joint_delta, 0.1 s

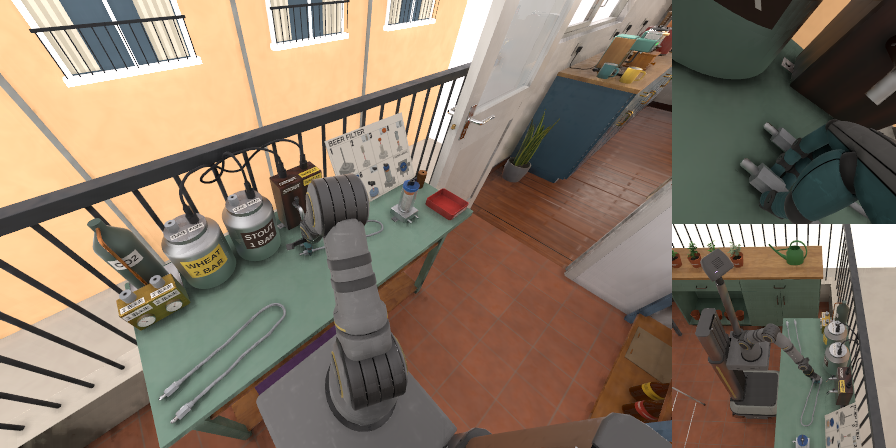R joints 23 38 3 110 -23 4 23, 492 -146 774, -15 6 -99, 92 -35 -16, 11, tips 12 26 104, 18 51 105, 3 50 105. Torso joints 518. Base. Camera 3 110 1490, 54 -42 -73, -61 -79 0

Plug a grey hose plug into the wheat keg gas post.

R500502500499500499500489t502520492i499488495m500495498
